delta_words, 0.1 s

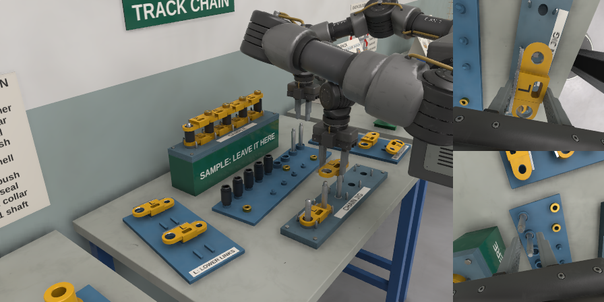R 257 519 1399, 0 100 -1, 76 -1 -65, 28. L 271 525 1002, 0 100 0, 76 0 -65, 50. Base. Camera 667, -2 42 91, 100 4 0

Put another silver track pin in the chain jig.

R left 3 down 4 away 15 tipaway 1 L up 2 tipaway 0 close 10 B500500500
